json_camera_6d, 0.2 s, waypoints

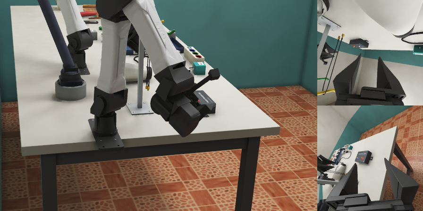R 122 -27 1440, 46 5 89, 59 73 -34, 75. L -43 -177 1813, 64 75 -15, 51 -26 82, 47. Camera 634, 4 -93 -38
{"right": {"position": [0.122, -0.027, 1.440], "rotation": [0.665, -0.681, -0.308, 0.591, 0.731, -0.341], "gripper": 0.075}, "left": {"position": [-0.043, -0.177, 1.813], "rotation": [-0.579, 0.601, 0.551, 0.507, -0.264, 0.821], "gripper": 0.047}}

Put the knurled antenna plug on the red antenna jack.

{"right": {"position": [0.122, -0.027, 1.440], "rotation": [0.665, -0.681, -0.308, 0.591, 0.731, -0.341], "gripper": 0.075}, "left": {"position": [-0.064, -0.129, 1.755], "rotation": [-0.503, 0.512, 0.697, 0.674, -0.272, 0.687], "gripper": 0.047}}
